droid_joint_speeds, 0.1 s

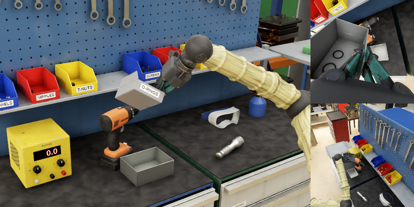R joints 150 78 66 110 83 93 101, 646 -555 331, 60 -21 -77, -79 -34 -51, 3. Torso joints 613. Camera 383 798 877, 18 -90 -39, -98 -20 2

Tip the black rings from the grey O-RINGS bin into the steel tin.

[-0.07, 0.24, -0.02, 0.20, 0.23, -0.27, 0.53, 1.00, 0.000]
